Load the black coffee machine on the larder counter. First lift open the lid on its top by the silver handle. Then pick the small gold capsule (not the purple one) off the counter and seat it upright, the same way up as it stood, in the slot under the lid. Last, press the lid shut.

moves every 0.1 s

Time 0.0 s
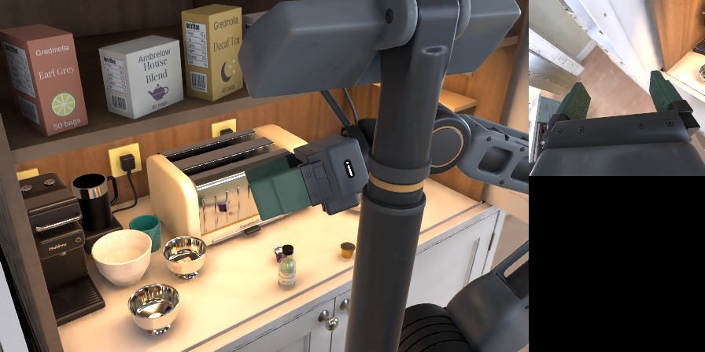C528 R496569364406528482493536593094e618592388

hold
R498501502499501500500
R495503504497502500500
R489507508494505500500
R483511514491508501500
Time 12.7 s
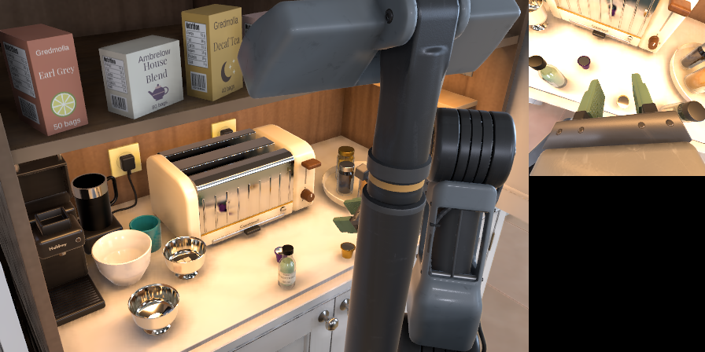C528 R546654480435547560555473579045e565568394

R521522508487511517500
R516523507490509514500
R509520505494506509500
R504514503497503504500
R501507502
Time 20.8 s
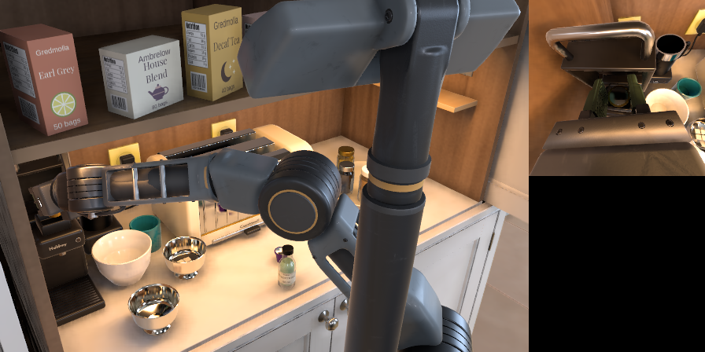C528 R399620449435543562569500572034e512586392

R493508507
R498510503
R499511501
R500511500
R500509499
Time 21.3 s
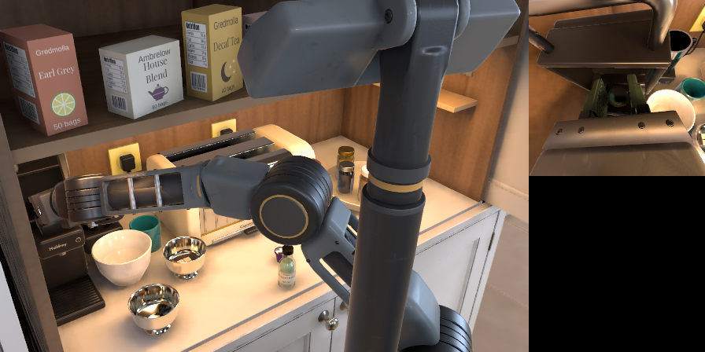C528 R398626450435543562569500572034e510588393

R500505500
hold
hold
R500501500500501500507
hold
hold
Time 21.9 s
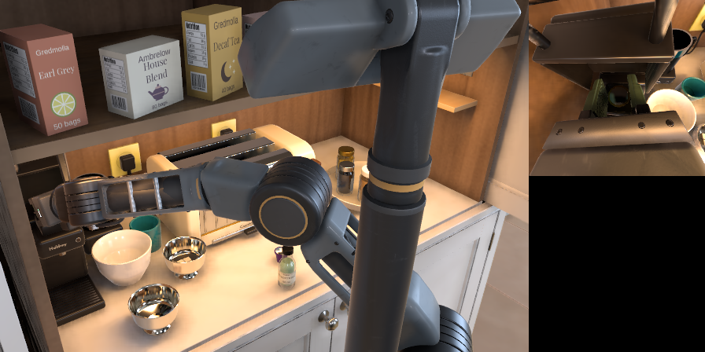C528 R398626450435542563570500572034e509589393

hold
R500501500
hold
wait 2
R504498496
R509497492
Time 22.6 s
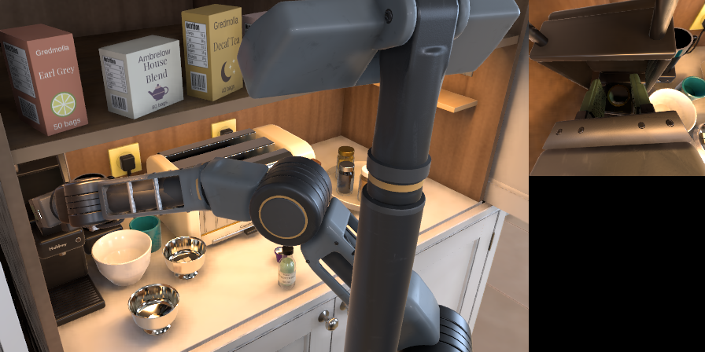C528 R398627450435542563570500572041e510588393

R514495487
R517494484500499500478
R519492483501499499500
R518490485503498497500
R515489492509495492500
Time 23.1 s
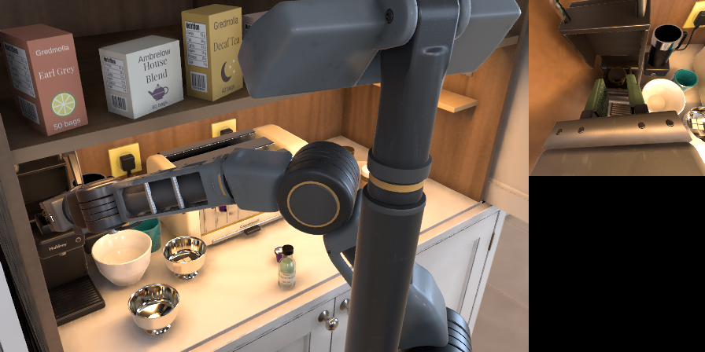C528 R407623442434542563568497573026e519580388

R513489498515492487500
R512490502518491485500
R510492504520490484500
R509493505520489483500
R508494505520490483500
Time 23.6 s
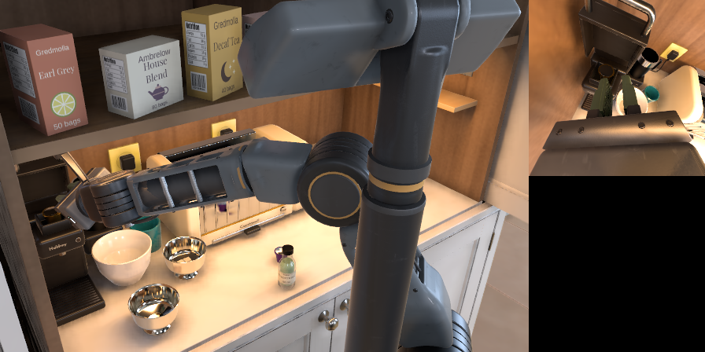C528 R413618443434539564548455576019e525576387

R508495505520490483500
R508496505520490483500
R507494505520490483500
R507494504520490483500
R506495504520491483500
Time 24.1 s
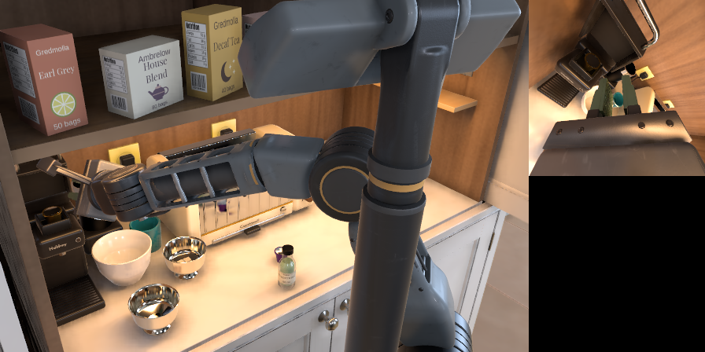C528 R417615445434535566514419557019e528575387

R506495504519491483500
R505495503520491482500
R505495503520491482500
R504495502520491483500
R503495502520491483500
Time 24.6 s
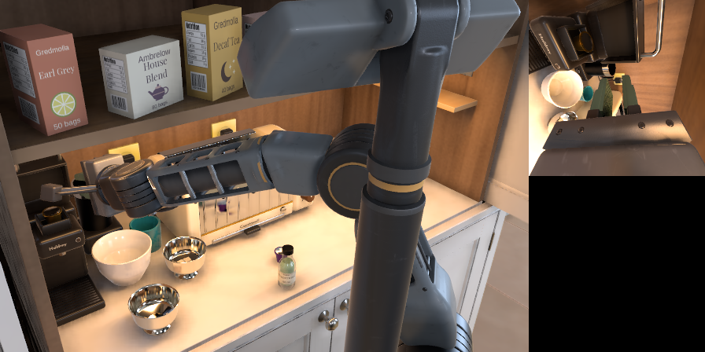C528 R420612447433533567477405523019e531573387

R502495501521492483500
R501496501520493483500
R500496500520493482500
R499496500521493482500
R499496499521493482500
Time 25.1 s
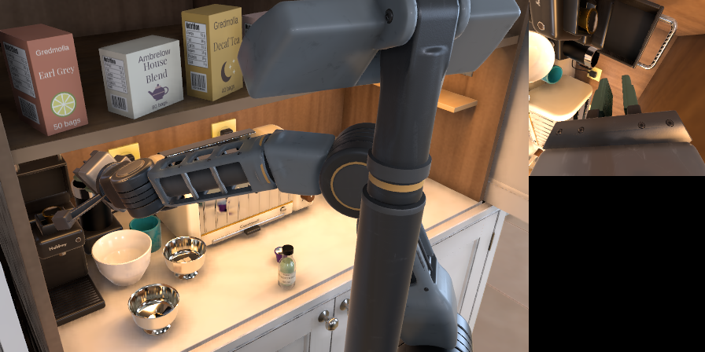C528 R420610447433528569447417482019e531573387

R499496499520493483500
R498495499520493483500
R498496498521494482500
R497496498521494482500
R497495498521494482500
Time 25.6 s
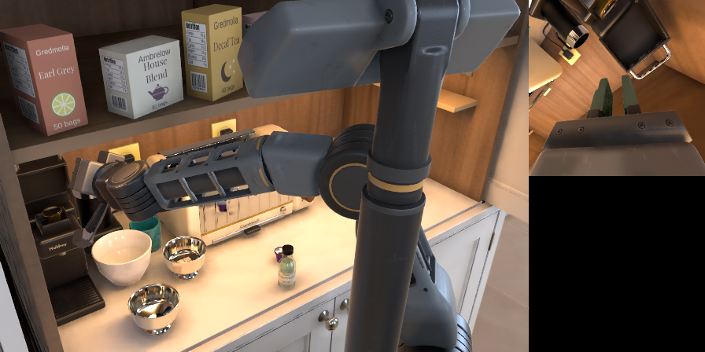C528 R419608446433523571429453448019e530574386

R496495498521494483500
R496495497521494483500
R496496497521495482500
R497496498521495482500
R496496498521494482500
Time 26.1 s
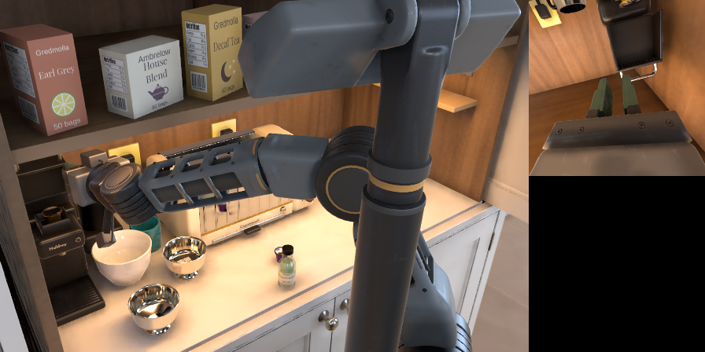C528 R417605445432518571428502431019e529574386

R496496498521494482500
R496496498521495483500
R496496498521495483500
R496496497521495482500
R496495497521495482500
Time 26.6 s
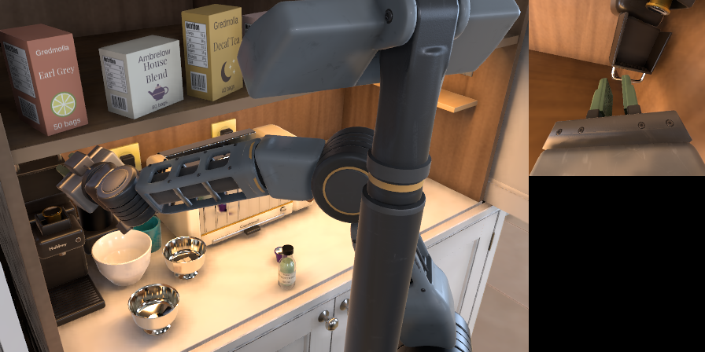C528 R414603444430513570444551435019e528574386

R495495498521494483500
R495496498521494483500
R496496498521495482500
R496496497521495482500
R495496497521494483500
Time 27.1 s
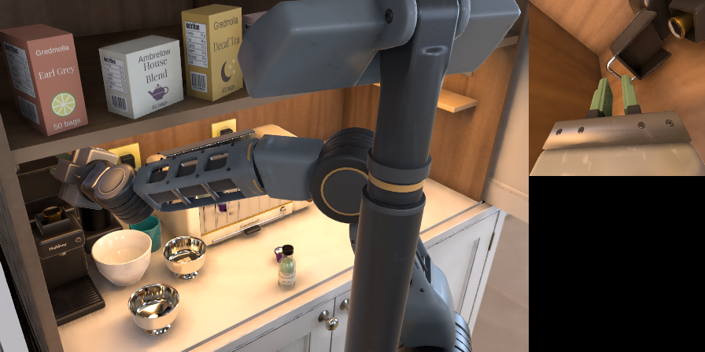C528 R412601442426510567474587459019e528575386

R494496499521494483500
R493496500521495483500
R492496502520495485500
R488497506514496490500
R484499512507498494500
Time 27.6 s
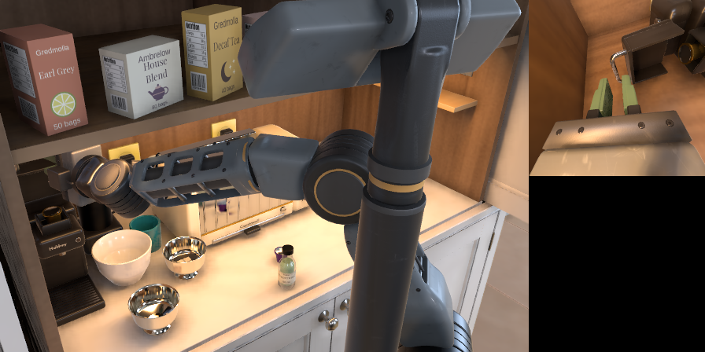C528 R407599443422508563503600491019e525576388

R481501515
R482502514501500500488
R485501512
R489500509
R495500505
